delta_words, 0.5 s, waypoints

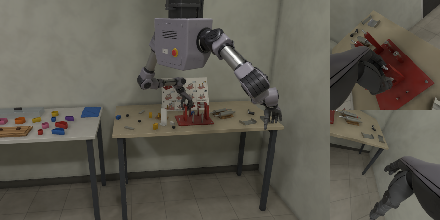R 579 590 1405, 0 100 0, 55 0 83, 96, tips 15 -12 123, 26 105 124, 5 106 125, -16 106 122, -40 102 103. L 160 714 2013, -16 99 -4, -99 -16 -3, 20, tips 16 -30 124, 22 -66 125, 5 -65 125, -12 -62 122, -31 -60 109. Base. Camera 822, 0 34 94, 100 0 0

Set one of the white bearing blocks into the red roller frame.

R right 0t500500500i500500500r500500500 L down 42 tipaway 0 close 15t500493498i500507498m500503499r500501499l500500500 B500500500
